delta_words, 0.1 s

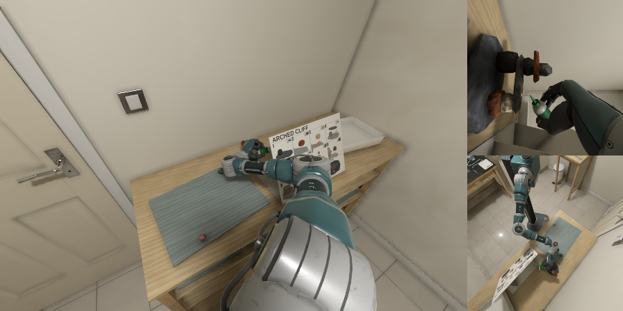R 138 561 666, 86 42 28, -10 -40 91, 25, tips 15 26 124, 24 67 125, 6 66 125, -11 43 56, -22 42 51. Base. Head -57 41. Camera 670, 0 66 75, 100 0 0

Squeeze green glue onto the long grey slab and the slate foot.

R up 1 tipaway 0 close 15t501511497i499494499m500494498r500500500l500500500 B500500500 E501500
